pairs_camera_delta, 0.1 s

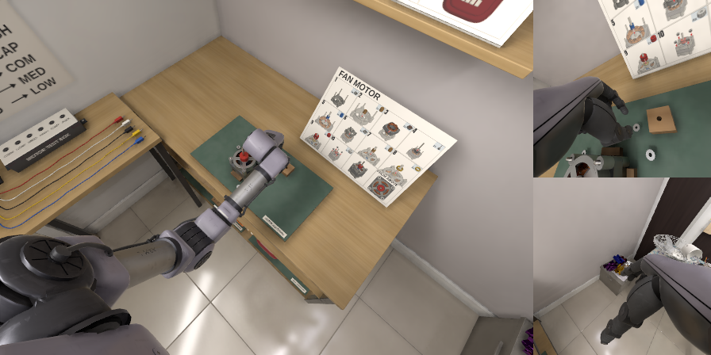R 430 385 463, 12 14 98, 94 32 -16, 96, tips 15 -12 123, 26 105 124, 5 106 125, -16 106 122, -40 102 103. L 31 -84 897, 0 45 89, -35 83 -42, 10, tips 15 -28 124, 22 -64 125, 5 -44 74, -11 -40 66, -27 -38 59. Base. Head 43 63. Camera 833, 0 -45 -89

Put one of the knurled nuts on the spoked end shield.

R: position x=-1 y=-1 z=+1 rotation rx=+0.1 ry=-0.1 rz=+0.0 | L: position x=+0 y=+0 z=+1 rotation rx=+0.1 ry=+0.1 rz=-0.1 grip=-5 thumb thumb_x=+1 thumb_y=-6 thumb_z=-1 index index_x=+0 index_y=+4 index_z=-1 middle middle_x=+0 middle_y=+0 middle_z=-1 ring ring_x=+0 ring_y=+0 ring_z=-1 little little_x=+0 little_y=+0 little_z=-1 | base forward=+0 left=+0 turn_left=+0.0
